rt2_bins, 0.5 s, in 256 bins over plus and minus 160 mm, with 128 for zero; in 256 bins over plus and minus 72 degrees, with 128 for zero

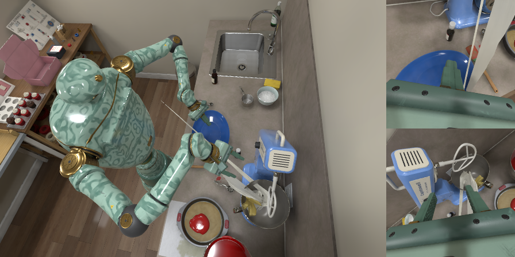R 593 -136 1390, 70 -2 -71, -32 -90 -29, 61. L 429 177 1121, 61 -35 -71, -50 -86 -1, 0. Base. Camera 561 -365 2130, -19 44 -88, 98 18 -12

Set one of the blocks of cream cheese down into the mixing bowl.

0 152 101 124 134 135 111 114 128 128 129 128 128 128 255 128 128 128
